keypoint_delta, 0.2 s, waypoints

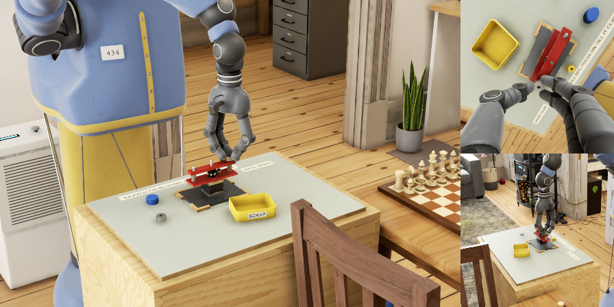R -11 774 1746, -1 100 -1, -82 0 57, 9, tips 0 -17 176, 15 15 177, -15 15 178. Camera 894, -1 41 91, 100 1 0

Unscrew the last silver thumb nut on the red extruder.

R499500501497500513505500486t500514494i500492497m500488495
